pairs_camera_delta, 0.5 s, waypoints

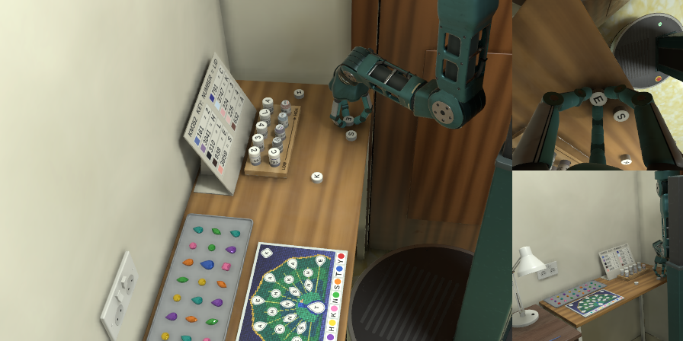R 238 -136 1783, 9 67 74, 23 71 -67, 24, tips 0 -19 153, 18 10 152, -18 10 152. Base. Camera 1258, -9 -67 -74

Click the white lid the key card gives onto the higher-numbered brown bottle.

position x=-12 y=-23 z=-34 rotation rx=-0.2 ry=+0.2 rz=-0.1 grip=-17 thumb thumb_x=+0 thumb_y=+11 thumb_z=-5 index index_x=-13 index_y=-7 index_z=-7 middle middle_x=+13 middle_y=-8 middle_z=-7
